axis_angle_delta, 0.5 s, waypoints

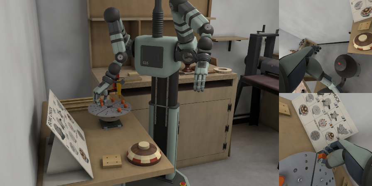R 437 -155 162, 0 -1 -100, 89 -45 0, 13, tips 13 24 104, 19 51 105, 5 49 105, -9 36 47. L 416 352 318, -1 1 -100, -98 -18 0, 81, tips 13 31 88, 18 -110 90, 4 -111 90, -11 -111 88. Base. Camera 1505 608 654, -85 -42 -32, -45 89 1

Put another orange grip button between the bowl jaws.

right position: -1.4 2.5 -1.7; rotation: 0.13 0.14 0.98 2.5; gripper: 0.0; thumb: 0.0 1.2 -0.3; index: -0.1 -0.5 -0.1; middle: 0.0 -0.7 -0.3; ring: 0.0 0.0 0.0
left position: 0.0 0.0 0.0; thumb: 0.0 0.0 0.0; index: 0.0 0.0 0.0; middle: 0.0 0.1 0.0; ring: 0.0 0.0 0.0
base: 0.0 0.0 0.0
